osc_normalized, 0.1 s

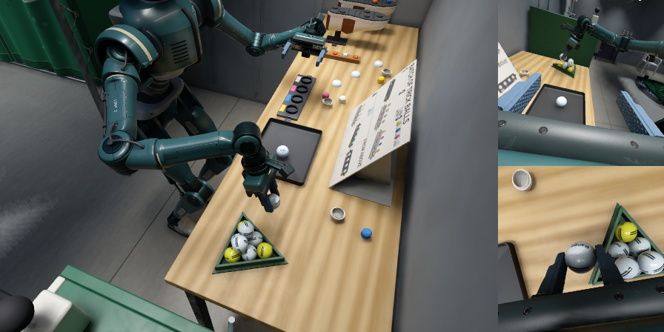R 563 -378 123, 34 -1 -94, 1 -100 1, 41. L 480 130 250, 0 -100 -7, -100 -1 3, 110. Base. Camera 690 -840 794, -25 61 -75, 92 38 0

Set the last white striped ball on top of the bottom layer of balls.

[-0.011, -0.143, -0.010, -0.010, -0.005, -0.003, 0.32, 0.000, 0.000, 0.000, 0.000, 0.000, 0.000, -1.00, 0.000, 0.000, 0.000]
